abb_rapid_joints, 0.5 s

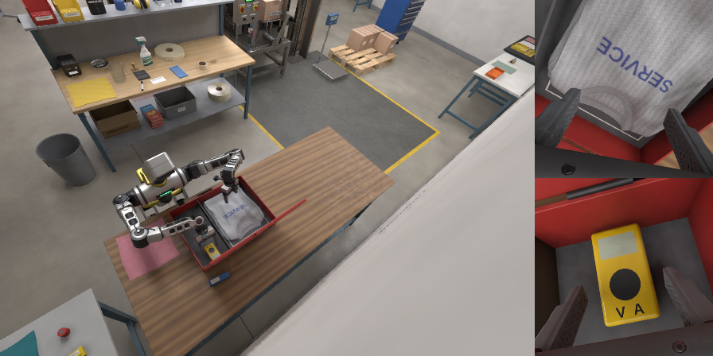R joints 105 4 -98 89 -111 80 89, 516 60 59, 59 0 -81, 0 -100 0, 78. L joints 131 66 -90 109 -68 112 -112, 364 303 212, 17 0 -99, -35 93 -6, 85. Torso joints 247. Base. Camera 1020 -156 1512, -40 45 -80, 62 78 13
T_ROB_R: MoveAbsJ [104.9,3.8,-98.2,88.8,-111.2,80.5,88.5], vmax, fine, tool0;
T_ROB_R: g_MoveTo 77.5;
T_ROB_L: MoveAbsJ [130.7,65.7,-90.5,108.7,-68.1,111.6,-112.0], vmax, fine, tool0;
T_ROB_L: g_MoveTo 85.1;
Set_torso [247.4];
Set_base [0.0,0.0,0.0];

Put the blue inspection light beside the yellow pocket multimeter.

T_ROB_R: MoveAbsJ [109.5,6.1,-93.9,91.0,-106.6,84.8,86.4], vmax, fine, tool0;
